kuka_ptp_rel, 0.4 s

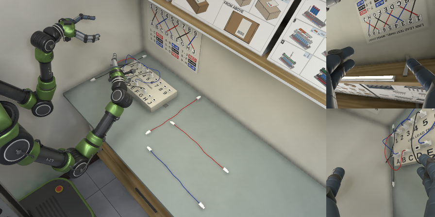R joints -8 19 104 83 -54 100, 673 37 240, 60 69 -41, 5 -54 -84, 123, tips 0 -71 146, 12 69 147, -12 69 147. L joints -11 27 140 152 75 72, 625 142 443, 91 -34 -22, 40 84 35, 87, tips 0 53 145, 12 -51 146, -12 -51 147. Torso joints 519. Base. Camera 108 -933 1218, 43 49 -76, 76 -66 0

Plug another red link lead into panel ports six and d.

R: PTP_REL {A1 2.89, A2 8.66, A3 -3.39, A4 -11.42, A5 -24.64, A6 9.12}
R: GRIP(121.9)
L: GRIP(86.2)
